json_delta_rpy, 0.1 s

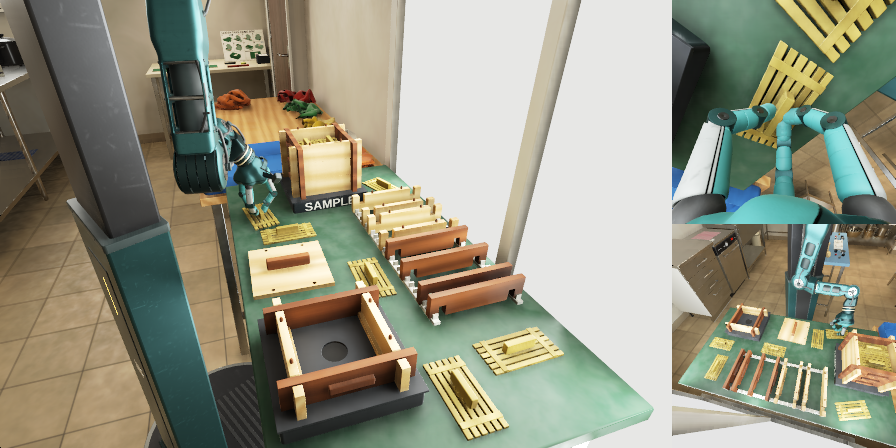R 249 126 26, 0 0 -100, -96 29 0, 6, tips 0 -19 150, 6 4 147, -7 4 147. Base. Camera -263 -769 562, 58 64 -50, 73 -68 -2

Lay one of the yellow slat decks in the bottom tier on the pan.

{"arm": {"position": {"x": 0.1, "y": 0.2, "z": 5.2}, "grip": 0.00}}
